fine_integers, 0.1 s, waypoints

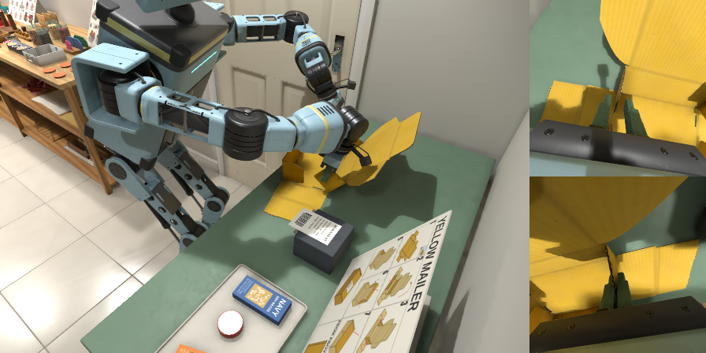R 567 -74 57, -23 3 -97, -16 -99 1, 2. L 586 165 96, 50 -8 -86, -16 -99 0, 23. Base. Camera 626 -886 715, -23 74 -64, 96 29 0
56713,-7359,5749,-31001,2579,3610,219,58580,16506,9571,29842,-2356,8145,2343,0,0,0

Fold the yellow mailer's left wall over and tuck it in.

55534,-7083,5025,-31414,2653,-154,0,56753,22530,10863,30690,-2429,5106,19,60,5,-4
